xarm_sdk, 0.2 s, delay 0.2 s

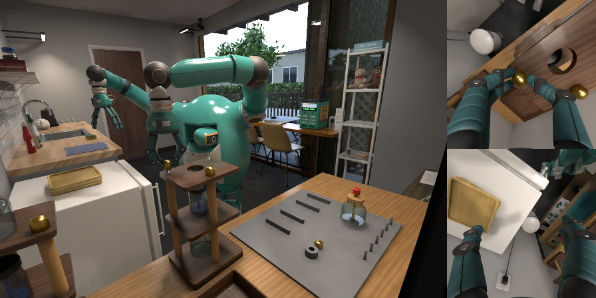R 249 -421 1157, 0 -1 -100, 0 100 -1, 126, tips 0 -75 146, 12 74 147, -12 74 147. L 526 79 1111, 0 0 -100, -32 95 0, 18, tips 0 17 145, 12 -17 146, -12 -18 146. Base. Camera 1029 420 1315, -91 -31 -28, -31 95 -5
right.set_servo_cartesian([249.1, -420.9, 1157.5, -179.7, 0.0, 179.8])
right.set_gripper_position(850)
right.move_thumb(0.0, -74.9, 145.6)
right.move_index(11.5, 73.6, 146.7)
right.move_middle(-11.5, 73.6, 146.7)
left.set_servo_cartesian([525.7, 78.8, 1111.1, -179.8, -0.1, -161.3])
left.set_gripper_position(118)
left.move_thumb(0.0, 17.0, 144.9)
left.move_index(11.5, -17.2, 146.2)
left.move_middle(-11.5, -18.1, 146.1)
base.move(0.0, 0.0, 0.0)

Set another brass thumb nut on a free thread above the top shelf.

right.set_servo_cartesian([249.1, -420.8, 1157.4, -179.7, 0.0, 179.8])
left.set_servo_cartesian([525.7, 78.7, 1100.1, -179.8, -0.1, -161.3])
left.set_gripper_position(17)
left.move_thumb(0.0, -4.7, 134.9)
left.move_index(11.5, 0.0, 139.7)
left.move_middle(-11.5, -1.2, 139.2)
base.move(0.1, 0.0, 0.0)
